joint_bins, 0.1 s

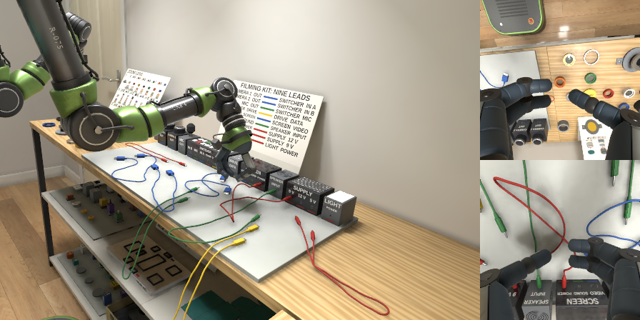R joints 6 10 95 -39 -95 -109, 526 -335 84, -1 1 -100, -9 100 1, 20, tips 0 -19 129, 12 18 131, -12 18 130. L joints 16 -3 138 -38 -109 -137, 371 370 230, 0 0 -100, 18 98 0, 20, tips 0 19 130, 12 -18 131, -12 -18 131. Torso joints 727. Base. Camera -92 -966 447, 67 66 -33, 72 -69 7

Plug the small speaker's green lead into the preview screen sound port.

136 128 126 131 135 122 41 128 128 128 128 128 128 128 128 128 128 128 128 128 128 128 42 128 128 128 128 128 128 128 128 128 128 128 128 128
